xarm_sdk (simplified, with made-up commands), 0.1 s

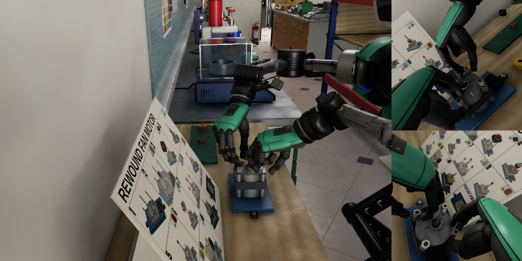R 491 -30 954, -15 13 -98, 71 70 -1, 19, tips 15 30 125, 24 64 125, 7 64 126, -10 41 63, -22 40 57. L 432 30 953, 16 -16 -98, -95 25 -19, 19, tips 15 -30 124, 24 -64 126, 7 -65 125, -10 -41 63, -22 -40 56. Base. Camera 573 762 1363, 3 -92 -39, -100 -2 -3
right.set_servo_cartesian([491.1, -30.1, 954.1, -179.2, -11.6, 134.5])
right.set_gripper_position(168)
right.move_thumb(14.8, 30.1, 124.6)
right.move_index(24.1, 63.9, 125.3)
right.move_middle(6.7, 64.1, 125.7)
right.move_ring(-10.0, 40.8, 62.6)
right.move_little(-21.8, 39.5, 56.5)
left.set_servo_cartesian([431.7, 30.2, 953.2, -168.9, -6.3, -106.0])
left.set_gripper_position(168)
left.move_thumb(15.0, -30.2, 124.1)
left.move_index(24.1, -63.7, 125.6)
left.move_middle(6.9, -64.7, 125.0)
left.move_ring(-10.1, -41.4, 63.1)
left.move_little(-21.5, -39.7, 56.1)
base.move(0.0, 0.0, 0.0)

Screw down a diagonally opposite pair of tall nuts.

right.set_servo_cartesian([493.3, -31.3, 953.8, -184.2, -10.8, 159.5])
right.set_gripper_position(164)
right.move_thumb(14.9, 30.0, 124.6)
right.move_index(24.2, 63.8, 125.3)
right.move_middle(5.9, 63.6, 124.9)
right.move_ring(-10.1, 41.1, 64.3)
right.move_little(-21.8, 39.5, 58.5)
left.set_servo_cartesian([432.8, 29.2, 952.8, -172.5, -9.7, -81.5])
left.set_gripper_position(166)
left.move_thumb(15.4, -30.7, 124.2)
left.move_index(24.1, -63.8, 125.6)
left.move_middle(6.4, -63.5, 124.8)
left.move_ring(-10.1, -41.3, 64.4)
left.move_little(-21.5, -39.6, 57.7)
base.move(0.1, -0.1, 0.0)
